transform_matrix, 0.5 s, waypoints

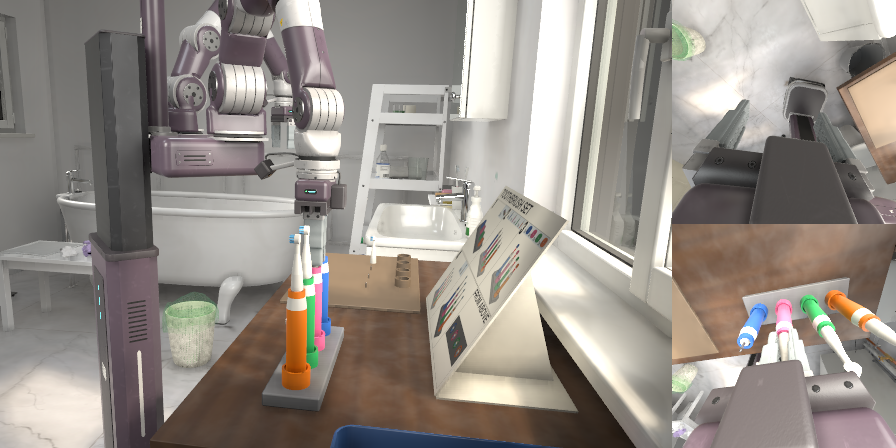R 30 -560 175, 0 1 -100, -67 -75 0, 15. L 423 281 318, 0 0 -100, 0 -100 0, 94. Base. Camera -372 -1203 370, 56 81 -19, 83 -56 3
right matrix: 0.745 -0.667 -0.002 0.030 -0.667 -0.745 0.007 -0.560 -0.007 -0.004 -1.000 0.175; gripper: 0.015
left matrix: 1.000 0.000 -0.001 0.423 0.000 -1.000 0.001 0.281 -0.001 -0.001 -1.000 0.318; gripper: 0.094
base: 0.000 0.000 0.000

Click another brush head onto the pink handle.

right matrix: 0.745 -0.667 -0.002 0.030 -0.666 -0.745 0.013 -0.559 -0.010 -0.009 -1.000 0.175; gripper: 0.043
left matrix: 1.000 0.000 -0.001 0.424 0.000 -1.000 0.000 0.281 -0.001 0.000 -1.000 0.318
